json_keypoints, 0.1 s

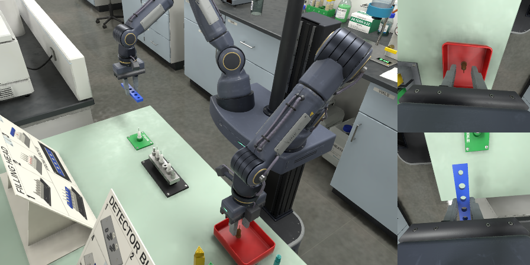R 441 -331 132, 0 0 -100, 100 4 0, 25. L 420 361 56, 0 0 -100, -100 -4 0, 34. Base. Camera 803 745 778, -43 -67 -61, -85 52 2
{"right": {"points": [440.7, -331.0, 251.7, 417.9, -332.0, 131.7, 463.2, -330.2, 131.6]}, "left": {"points": [419.7, 361.5, 175.7, 393.2, 360.1, 55.7, 446.8, 362.2, 55.8]}, "base": [0.0, 0.0, 0.000]}

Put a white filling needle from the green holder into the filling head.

{"right": {"points": [440.5, -331.1, 251.8, 430.3, -331.7, 131.8, 450.6, -330.8, 131.8]}, "left": {"points": [421.3, 352.2, 220.5, 394.9, 350.9, 100.5, 448.4, 353.0, 100.6]}, "base": [0.1, -0.1, 0.000]}
